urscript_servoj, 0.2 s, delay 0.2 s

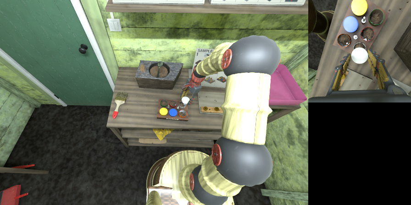R joints 5 15 35 94 7 39 52, 551 -25 910, -5 8 -100, 89 45 0, 59. Torso joints 244. Base. Head 2 60. Camera 44 194 1719, 50 1 -86, 3 -100 0
servoj([0.0916, 0.2640, 0.6196, 1.6375, 0.1269, 0.6743, 0.9104])
rq_move(141)
set_torso([0.244])
set_base([0.000, 0.000, 0.0000])
set_head([0.0305, 1.0400])

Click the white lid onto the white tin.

servoj([0.1633, 0.3662, 0.6158, 1.5584, 0.3311, 0.8040, 0.6898])
rq_move(168)
set_base([0.000, 0.000, 0.0003])
